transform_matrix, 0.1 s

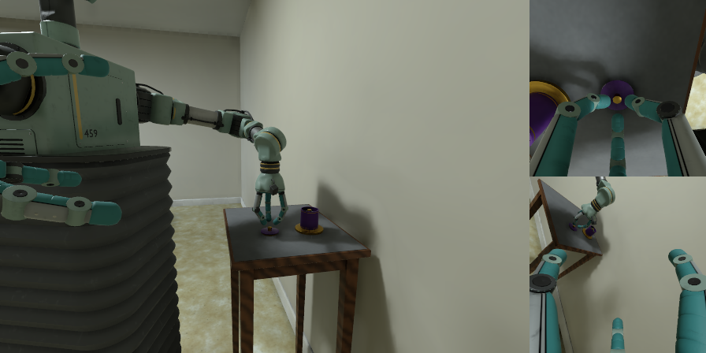R 323 -315 294, 60 78 -15, 75 -49 44, 142, tips 0 -82 147, 71 41 147, -71 41 147. L 463 209 46, 0 0 -100, -75 -67 0, 24, tips 0 20 147, 17 -10 147, -17 -10 147. Camera 522 -544 314, -10 98 -17, 99 10 1
right matrix: -0.266 0.754 0.600 0.323 0.378 -0.491 0.785 -0.315 0.887 0.435 -0.154 0.294; gripper: 0.142; thumb: 0.000 -0.082 0.147; index: 0.071 0.041 0.147; middle: -0.071 0.041 0.147
left matrix: 0.666 -0.746 0.000 0.463 -0.746 -0.666 0.001 0.209 -0.001 -0.001 -1.000 0.046; gripper: 0.024; thumb: 0.000 0.020 0.147; index: 0.017 -0.010 0.147; middle: -0.017 -0.010 0.147

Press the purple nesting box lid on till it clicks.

right matrix: -0.266 0.755 0.600 0.323 0.378 -0.491 0.785 -0.315 0.887 0.435 -0.155 0.294
left matrix: 0.666 -0.746 0.000 0.463 -0.746 -0.666 0.001 0.209 -0.001 0.000 -1.000 0.034; gripper: 0.020; thumb: 0.000 0.017 0.146; index: 0.014 -0.008 0.146; middle: -0.013 -0.008 0.146
